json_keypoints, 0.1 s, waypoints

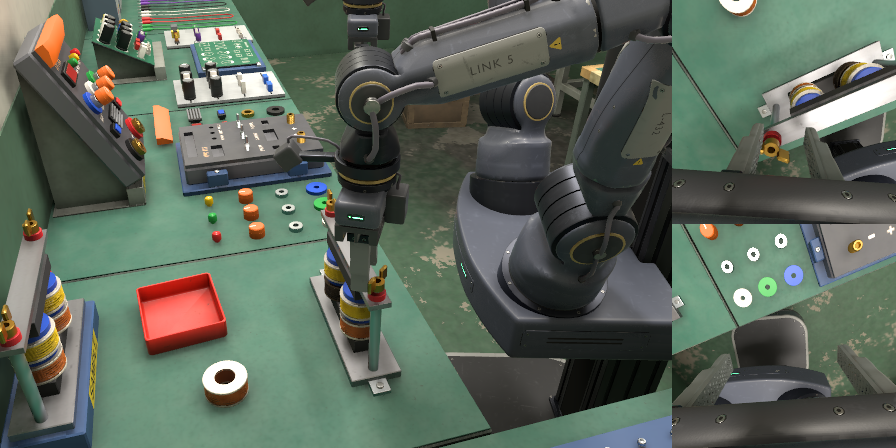R 360 -112 233, 0 0 -100, 0 -100 0, 110. L 359 325 163, 0 -1 -100, -21 -98 1, 42. Base. Camera 378 906 604, 2 -84 -55, -100 -3 0
{"right": {"points": [360.6, -112.2, 353.2, 360.3, -47.3, 233.2, 360.3, -177.3, 233.2]}, "left": {"points": [359.2, 325.5, 283.1, 352.2, 294.4, 163.3, 365.2, 355.0, 162.9]}, "base": [0.0, 0.0, 0.000]}

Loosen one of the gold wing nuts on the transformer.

{"right": {"points": [360.1, -112.0, 353.6, 359.9, -47.1, 233.6, 360.0, -177.1, 233.6]}, "left": {"points": [326.0, 335.6, 283.2, 319.6, 304.6, 163.3, 332.0, 365.6, 163.0]}, "base": [0.0, 0.5, 0.001]}
